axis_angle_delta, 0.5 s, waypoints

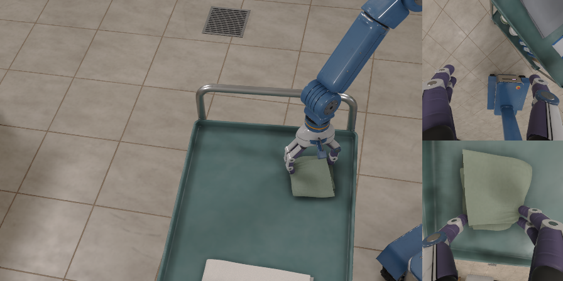R 566 -301 835, 6 -2 -100, 92 -38 6, 88, tips 0 -53 146, 12 52 147, -12 52 147. L 658 225 826, 0 0 -100, 0 -100 0, 126, tips 0 75 145, 12 -74 147, -12 -74 147. Camera 1274 558 2261, -29 -57 -77, -85 52 -7

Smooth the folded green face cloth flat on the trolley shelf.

right position: 0.3 -0.2 2.9; rotation: 0.32 0.91 -0.26 3.1; gripper: 11.4; thumb: 0.0 -1.4 -0.1; index: 0.0 1.3 -0.1; middle: 0.0 1.4 -0.1
left position: 0.0 0.0 0.0; rotation: 0.06 -1.00 0.01 0.1
